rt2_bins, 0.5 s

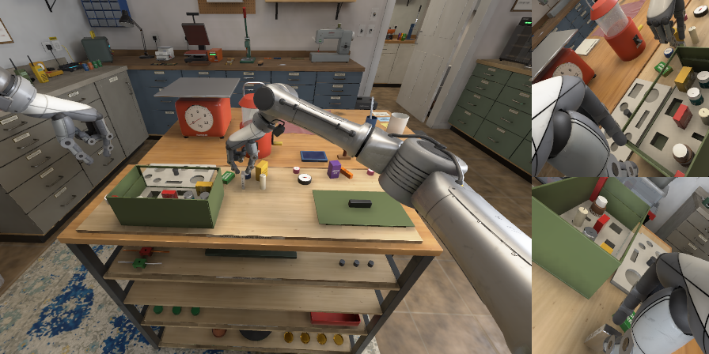R 696 102 921, 0 0 -100, -2 100 0, 6, tips 16 34 134, 17 66 136, 7 47 80, -11 44 72. L 560 407 1044, 0 0 -100, -88 47 0, 10, tips 15 -32 134, 16 -70 136, 7 -47 80, -11 -44 71. Base. Head 3 36. Camera 143 7 1302, 81 4 -59, 5 -100 0

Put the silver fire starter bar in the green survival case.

0 128 128 119 128 128 128 239 128 128 128 128 128 128 128 128 128 128 128 128 128 128 128 128 128 128 232 128 128 128 128 128 128 128 128 128 128 128 128 128 128 128 128 128
